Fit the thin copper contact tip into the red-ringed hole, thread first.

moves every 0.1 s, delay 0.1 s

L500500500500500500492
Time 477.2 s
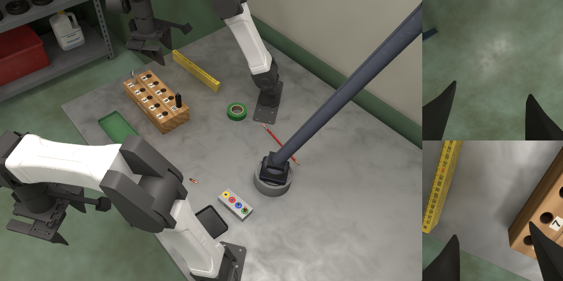C552 R465681475502600499473500404075 L426682332503600500473500404075

L505501505500500502500
L513502513501501505486
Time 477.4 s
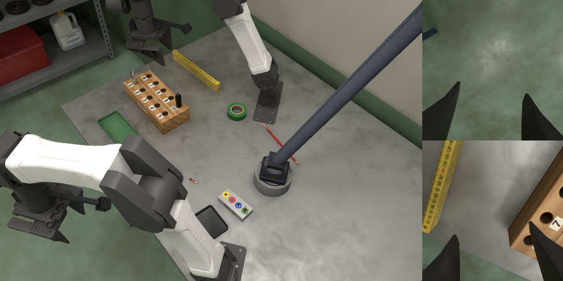C552 R465681475502600499473500404075 L426682332502600500473500404067

L524502522502501508500
L534502531502501512487
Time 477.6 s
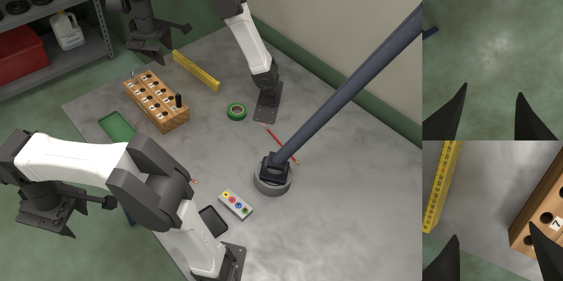C552 R465681475502600499473500404075 L429683335499600500472500404053

L541504535502501514500
L544506536503502515486
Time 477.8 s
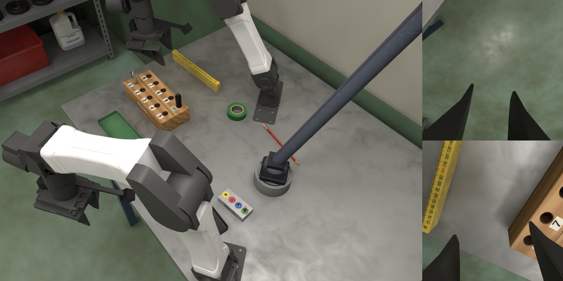C552 R465681475502600499473500404075 L435683341491600502471499404040

L545508533503502514500
L547510532503501515496
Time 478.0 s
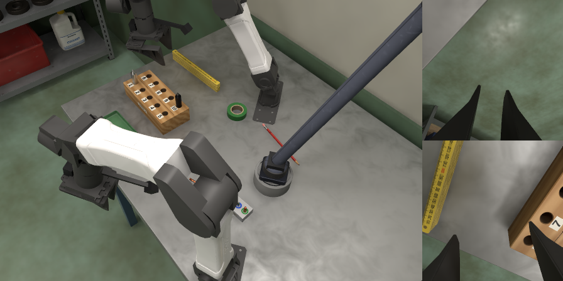C552 R465681475502600499473500404075 L443684348481598505470499405026

L549511531504501515500
L549511530504501515500
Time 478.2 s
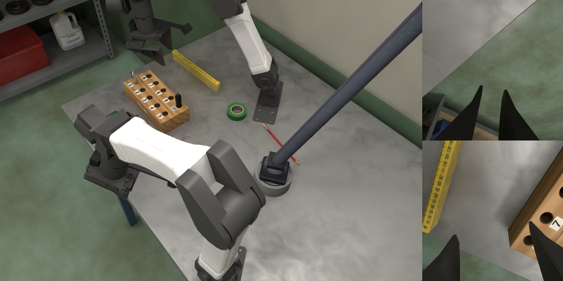C552 R465681475502600499473500404075 L452686354472596508469498405022

L549512528505502515500
L548512527505502516500
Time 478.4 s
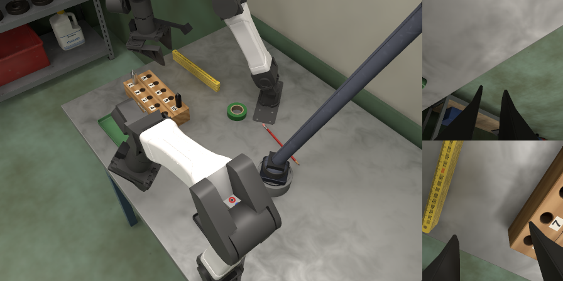C552 R465681475502600499473500404075 L461688361463592512467499406022

L547514525506502516500
L547515525506502517500
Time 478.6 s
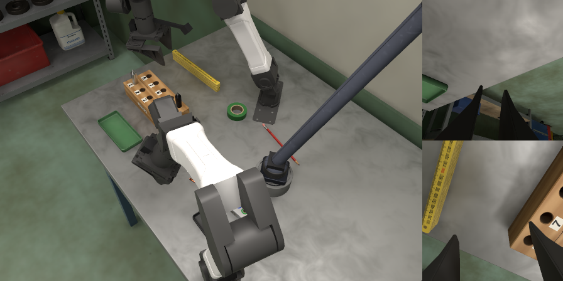C552 R465681475502600499473500404075 L470690366454587516465499406022

L544517521506502515500
L538516516505502513500
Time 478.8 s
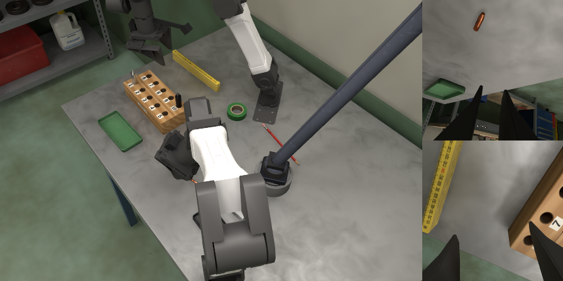C552 R465681475502600499473500404075 L478693371445581521464500407022

L528515510504501510500
L519512506502501507500
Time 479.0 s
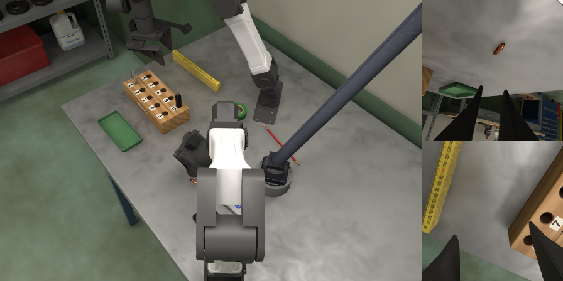C552 R465681475502600499473500404075 L485696374439575525462500407022

L511508504501500504500
hold
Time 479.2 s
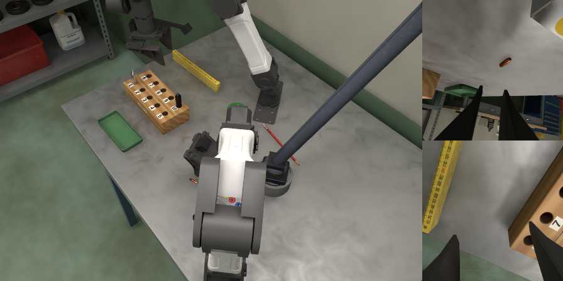C552 R465681475502600499473500404075 L488698375437573527461500408022

hold
hold
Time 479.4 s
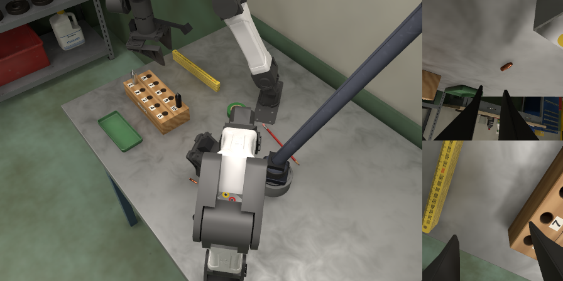C552 R465681475502600499473500404075 L489698376436572526462500408022

L498503499499500500500
L496507498498500500500
L494511497497501499500
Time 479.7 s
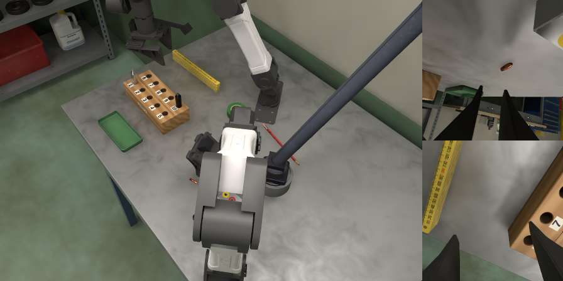C552 R465681475502600499473500404075 L488699376436572526462499408022

L491513496496501499500
L491515496496501499500
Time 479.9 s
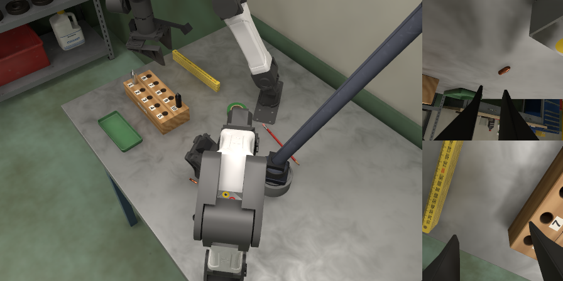C552 R465681475502600499473500404075 L487701375436573525461498408022

L493515497497501499500
L495514497
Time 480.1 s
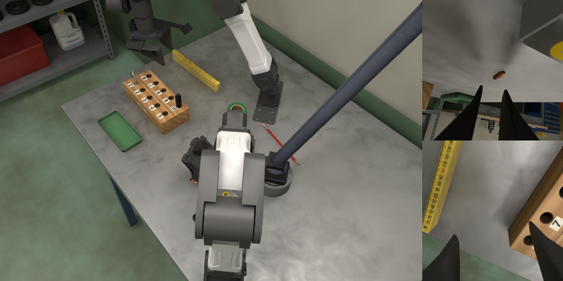C552 R465681475502600499473500404075 L486703374437574524461496408022

L497511498499500499500
L499508499
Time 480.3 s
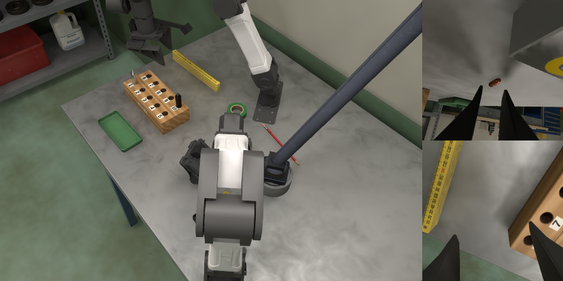C552 R465681475502600499473500404075 L485706374437574523461496408022

L500506500
L500504499
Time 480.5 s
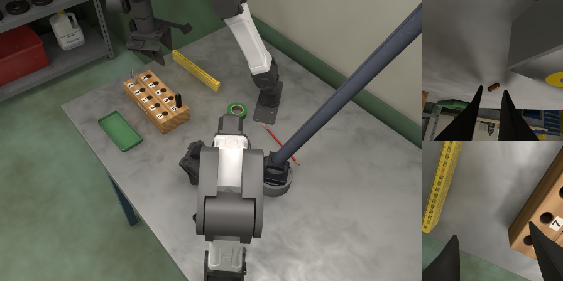C552 R465681475502600499473500404075 L485707374437575523461496408022

hold
hold
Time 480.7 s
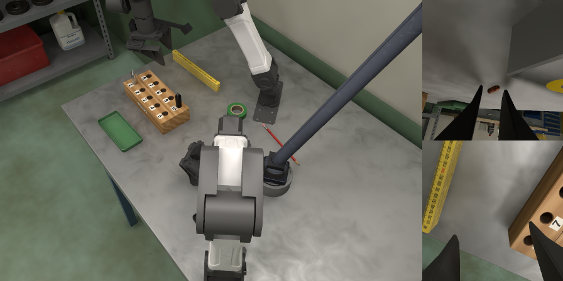C552 R465681475502600499473500404075 L485707374437575523461496408022

hold
L500502499499500500478
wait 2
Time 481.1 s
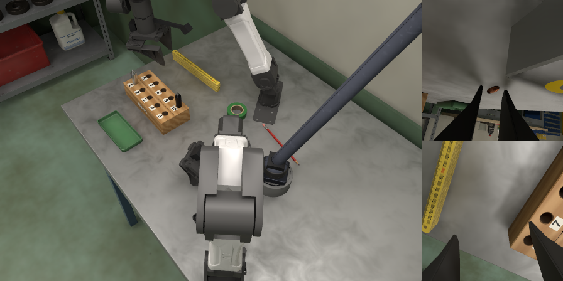C552 R465681475502600499473500404075 L485707374437575523461495408022

hold
hold
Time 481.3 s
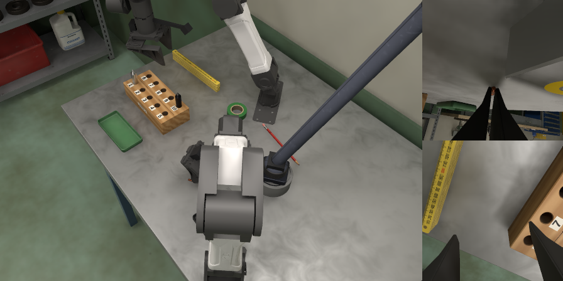C552 R465681475502600499473500404075 L485707374437575523461495408005

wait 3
L501493498499500497500
L502485497498500494500
L506482496497500489500
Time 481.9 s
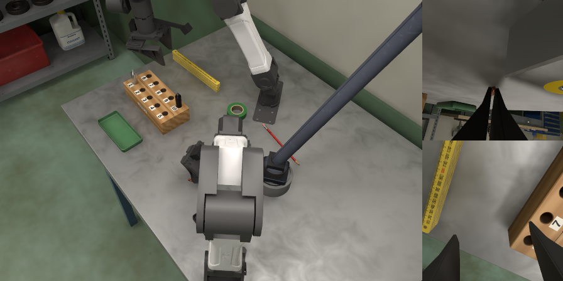C552 R465681475502600499473500404075 L485707374438575522461495408005

L510486496496499484500
L513489494495499480500
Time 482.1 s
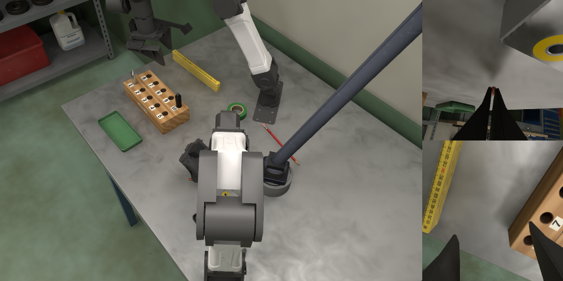C552 R465681475502600499473500404075 L486704373443579520461495408005

L513490493495499479500
L513489493496499478500
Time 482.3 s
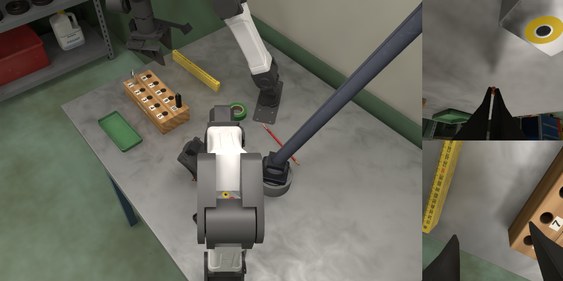C552 R465681475502600499473500404075 L488702371453587516461496408005

L513489494496499479500
L513489495496499479500
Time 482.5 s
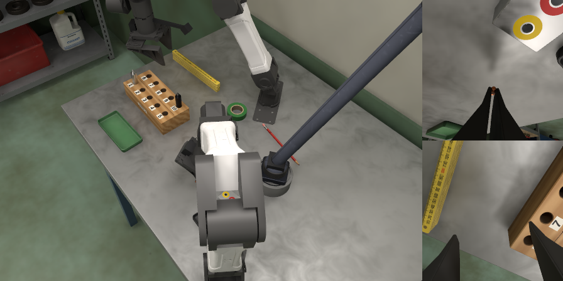C552 R465681475502600499473500404075 L490701369465593512462498408005

L513490495496499479500
L513492495495499479500
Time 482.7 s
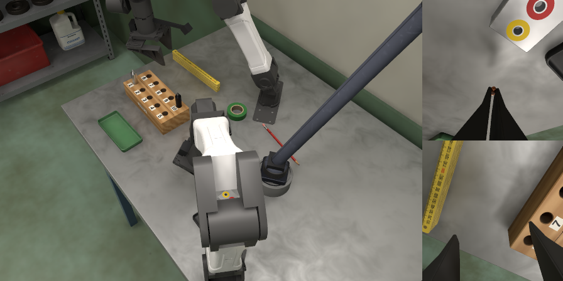C552 R465681475502600499473500404075 L493699368478597509462500407005

L513492494495499479500
L513492494495499479500
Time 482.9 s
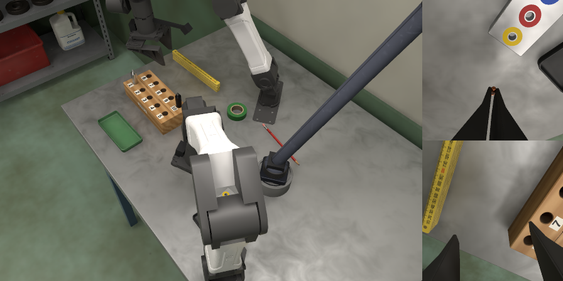C552 R465681475502600499473500404075 L495697367491599505463502407005

L513491494495498478500
L513489494495498478500
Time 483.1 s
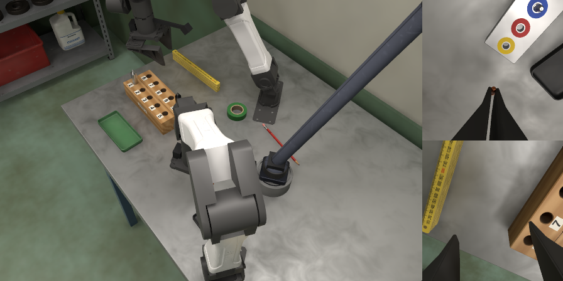C552 R465681475502600499473500404075 L498696365505600502464503407005

L513488494495498479500
L513487494495499479500
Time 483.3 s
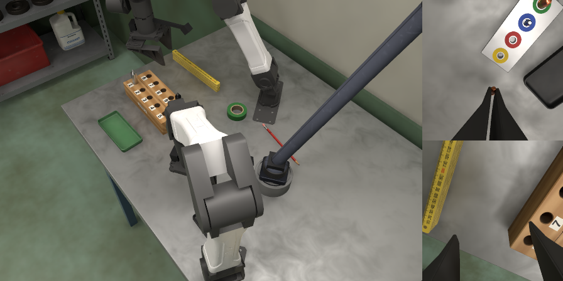C552 R465681475502600499473500404075 L501694364519598498466504406005

L513488494495499479500
L513490494495498478500
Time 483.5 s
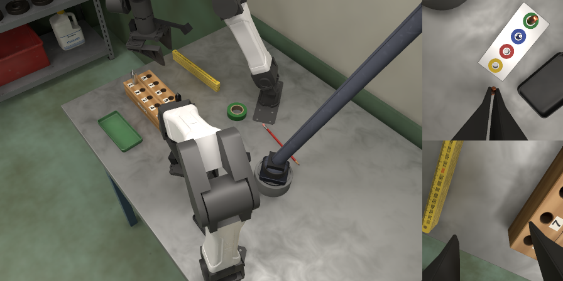C552 R465681475502600499473500404075 L503692362532595494468505406005

L512494495496498479500
L510499495496498481500
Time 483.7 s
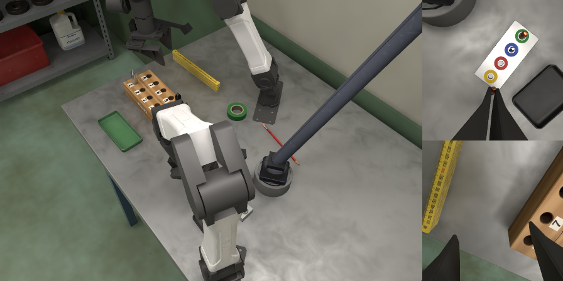C552 R465681475502600499473500404075 L506690361544589491469505405005

L508503496497499485500
L506505496497499489500
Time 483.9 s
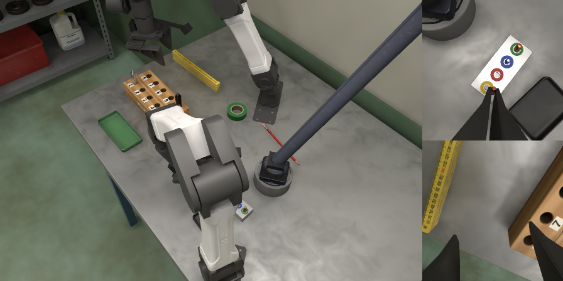C552 R465681475502600499473500404075 L507689360555583489471507405005

L505505497498499492500
hold
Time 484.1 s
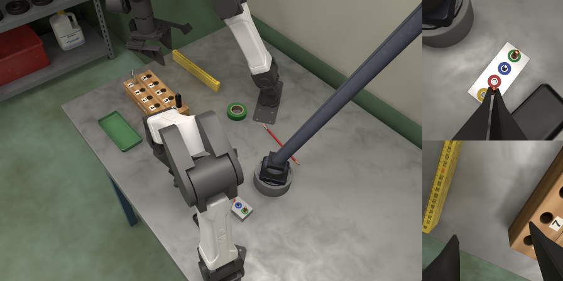C552 R465681475502600499473500404075 L509690359561578488472507404005

hold
L500501500500500499500
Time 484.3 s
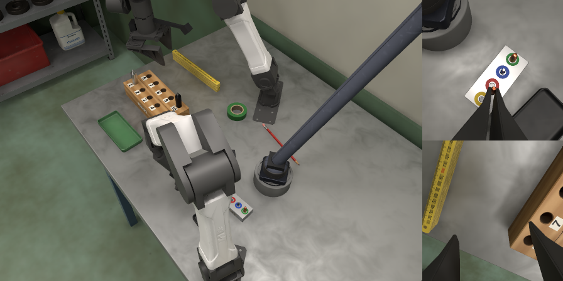C552 R465681475502600499473500404075 L509691359564576487473507404005

hold
L501501500500500498500
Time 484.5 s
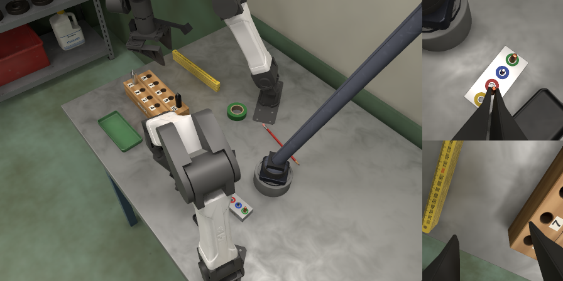C552 R465681475502600499473500404075 L509691359564576487472507404005

L503503500498500496500
L505506500495499494500
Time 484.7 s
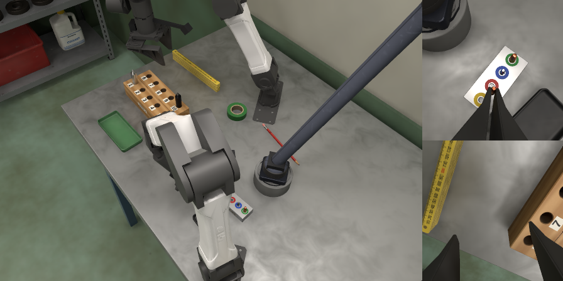C552 R465681475502600499473500404075 L509691359564576487472507404005

L505508500495499494500
L504508500497499495500
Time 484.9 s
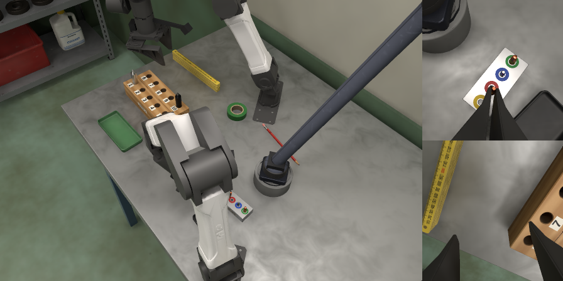C552 R465681475502600499473500404075 L510692359566573485472505404005

L503507500
L502505500499500498500
